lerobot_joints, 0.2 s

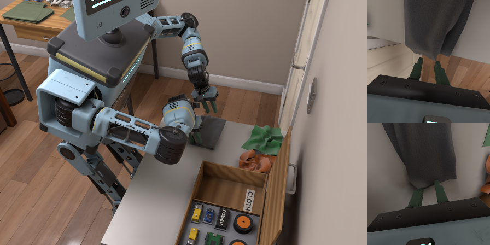R joints 98 2 -107 105 51 -84 26, 382 56 21, 34 0 -94, 94 -10 34, 29. L joints 80 64 -89 130 39 -71 -21, 401 270 21, 35 0 -94, -93 10 -35, 30. Torso joints 437. Base. Camera 643 -932 1096, -22 69 -69, 96 29 -2
{"right_j1.pos": 98.0, "right_j2.pos": 2.4, "right_j3.pos": -107.5, "right_j4.pos": 105.3, "right_j5.pos": 51.0, "right_j6.pos": -83.6, "right_j7.pos": 26.3, "right_grip.pos": 27, "left_j1.pos": 79.9, "left_j2.pos": 64.2, "left_j3.pos": -89.4, "left_j4.pos": 130.1, "left_j5.pos": 38.9, "left_j6.pos": -70.8, "left_j7.pos": -20.7, "left_grip.pos": 27, "t1.pos": 436.7, "forward.pos": 0.0, "left.pos": 0.0, "turn_left.pos": 0.0}

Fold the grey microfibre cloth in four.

{"right_j1.pos": 97.8, "right_j2.pos": 2.4, "right_j3.pos": -107.6, "right_j4.pos": 105.2, "right_j5.pos": 50.9, "right_j6.pos": -83.5, "right_j7.pos": 26.3, "right_grip.pos": 27, "left_j1.pos": 79.9, "left_j2.pos": 64.2, "left_j3.pos": -89.4, "left_j4.pos": 130.1, "left_j5.pos": 38.9, "left_j6.pos": -70.8, "left_j7.pos": -20.7, "left_grip.pos": 27, "t1.pos": 436.6, "forward.pos": 0.0, "left.pos": 0.0, "turn_left.pos": 0.0}
